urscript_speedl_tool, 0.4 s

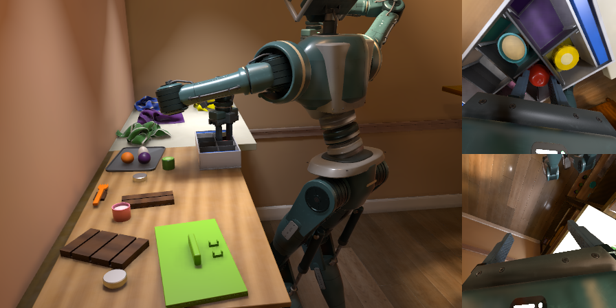R 336 172 1724, 0 100 0, -73 0 -69, 110. L -34 435 1439, 0 100 0, 69 0 72, 38. Base. Camera 1332, -1 32 95, 100 2 0

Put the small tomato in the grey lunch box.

speedl(in_tool([0.000, 0.000, 0.000, 0.00, 0.00, 0.00]), a=5) # right
rq_move(0) # right
speedl(in_tool([0.000, 0.000, 0.002, 0.00, 0.00, 0.00]), a=5) # left
rq_move(152) # left
set_base([0.000, 0.000, 0.000])
